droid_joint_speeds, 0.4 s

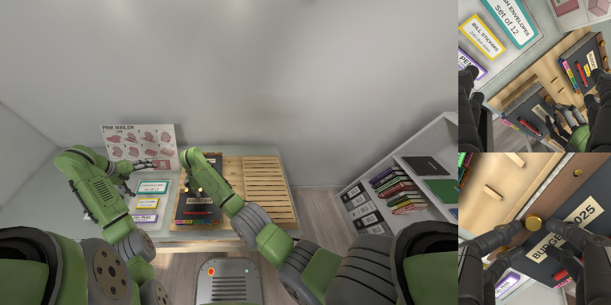R joints -41 13 43 44 143 124 -42, 445 157 123, -7 9 -99, -76 -65 0, 28, tips 18 -22 147, 18 21 146, -18 21 147, -18 -21 146. L joints 39 -17 69 71 140 152 -127, 455 384 244, 30 -21 -93, 75 -54 37, 126, tips 18 74 147, 18 -74 147, -18 -74 147, -18 74 147. Torso joints 797. Base. Camera 110 1 839, 63 -1 -77, -1 -100 0

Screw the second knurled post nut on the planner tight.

[-0.02, 0.01, 0.26, -0.42, -0.16, 0.07, -2.18, 0.78, 0.000, 0.000, 0.000, 0.000, 0.000, 0.000, 0.000, 0.000, 0.000, 0.000, 0.000, 0.000, 0.00, 0.00, 0.00, 0.00, 0.00, 0.00, 0.00, 0.00, 0.000, 0.000, 0.000, 0.000, 0.000, 0.000, 0.000, 0.000, 0.000, 0.000, 0.000, 0.000, 0.000, 0.000, 0.000, 0.000]
